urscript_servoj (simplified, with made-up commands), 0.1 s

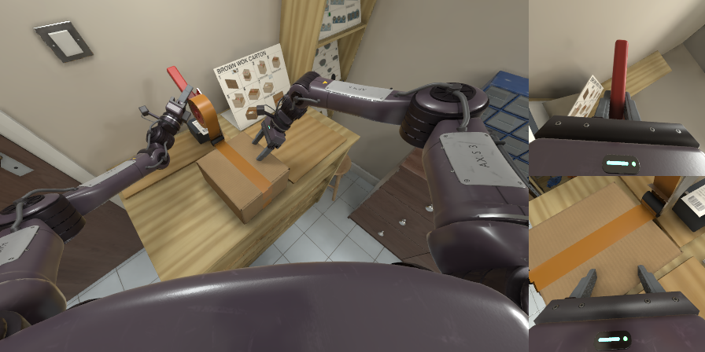R joints 91 26 -106 69 -51 34 45, 585 -29 950, -7 59 -81, 99 12 0, 75. L joints 57 39 -81 61 38 15 136, 773 205 1088, 84 -45 30, -48 -35 81, 22. Torso joints 755. Base. Head -6 56. Camera 126 -7 1453, 55 -6 -83, -10 -99 0
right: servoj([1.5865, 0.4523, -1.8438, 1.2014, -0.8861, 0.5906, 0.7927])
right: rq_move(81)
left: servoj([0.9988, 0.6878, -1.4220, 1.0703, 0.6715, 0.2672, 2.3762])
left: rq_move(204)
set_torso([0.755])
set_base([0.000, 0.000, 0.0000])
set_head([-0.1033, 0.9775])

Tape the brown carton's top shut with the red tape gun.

right: servoj([1.5766, 0.4448, -1.8469, 1.1954, -0.8785, 0.5795, 0.7943])
left: servoj([0.9885, 0.6652, -1.3979, 1.0229, 0.6360, 0.2771, 2.4263])
left: rq_move(254)
set_base([0.000, 0.000, 0.0003])
set_head([-0.1054, 0.9770])
